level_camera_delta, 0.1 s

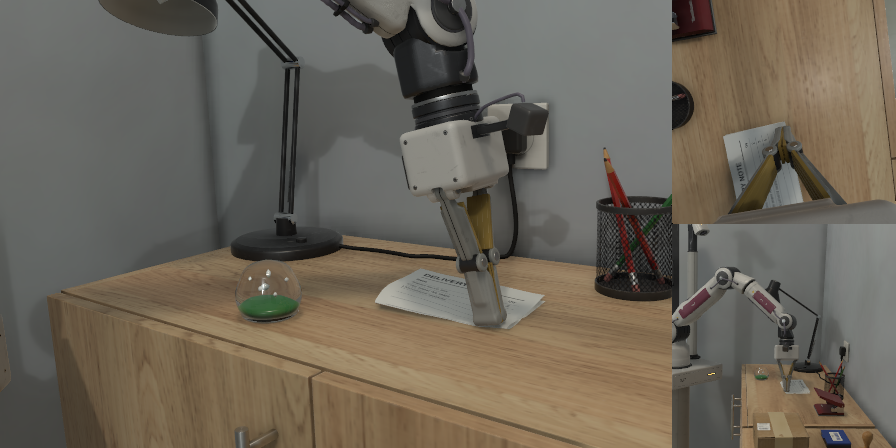R 135 211 642, 17 98 -13, -61 0 -80, 0. Camera 1090, -1 19 98, 100 5 0

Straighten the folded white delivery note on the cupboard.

R482482513
